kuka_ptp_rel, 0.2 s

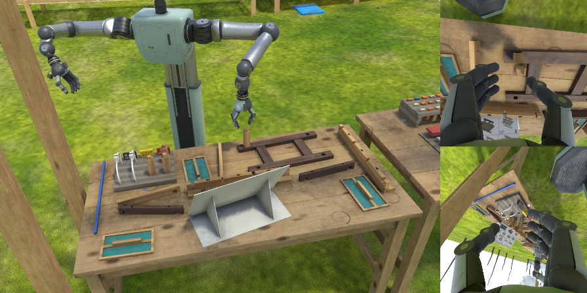R joints 132 95 -118 113 -76 25 -65, 447 -398 381, 28 50 -82, -95 7 -29, 49, tips 0 -34 145, 23 33 146, 0 33 146, -23 33 146. L joints 82 99 -103 122 -72 -10 47, 295 491 179, 0 1 -100, -43 90 0, 50, tips 0 33 145, 23 -33 146, 0 -35 147, -23 -33 146. Torso joints 827. Base. Camera 1938 865 1251, -77 -24 -59, -26 96 -6

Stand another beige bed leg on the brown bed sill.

R: GRIP(49.7)
L: PTP_REL {A1 -0.56, A2 -7.08, A3 1.34, A4 1.57, A5 -1.60, A6 -0.73, A7 -0.98}
L: GRIP(50.5)
L: SET_middle({middle_x 0.0, middle_y 1.4, middle_z -0.1})
